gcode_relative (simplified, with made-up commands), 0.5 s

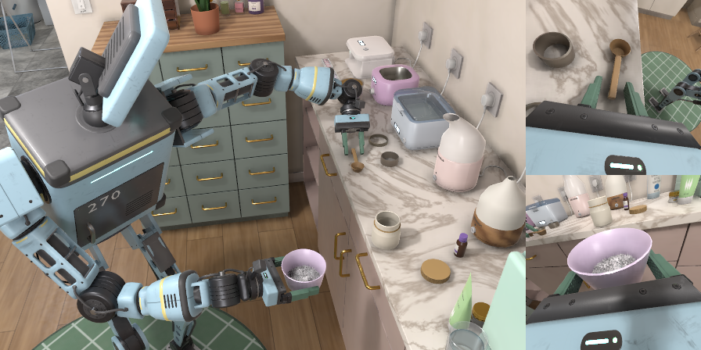R 554 220 858, 43 89 -14, 90 -43 1, 100. L 327 711 875, 55 -53 -64, -70 -72 0, 40. Camera 1103 -377 1792, -60 53 -60, 69 72 -6

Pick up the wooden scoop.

T1 G91 G1 X0.0 Y0.0 Z0.0 A0.0 B0.0 C0.0 S94.3
T2 G91 G1 X0.9 Y-0.9 Z-1.9 A0.0 B0.0 C-0.5 S33.0
